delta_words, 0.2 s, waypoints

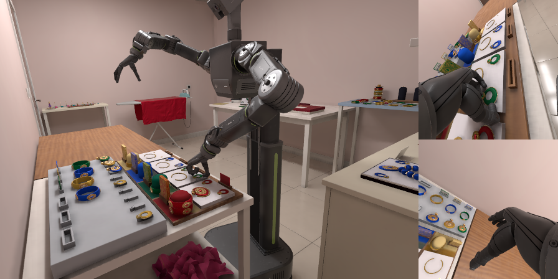R -384 4 1138, 0 100 0, -94 0 -34, 81, tips 13 -10 103, 18 89 104, 3 90 105, -11 90 102, -24 88 86. L -62 394 869, -1 100 0, 93 1 -36, 23, tips 13 -15 90, 14 -64 91, 6 -37 62, -8 -34 55, -18 -33 50. Base. Camera 378, -1 27 96, 100 5 0

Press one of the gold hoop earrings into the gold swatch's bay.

R right 0 L up 4 near 1 open 3t499504500i499497500m500500499r500500500l500500500 B500500500
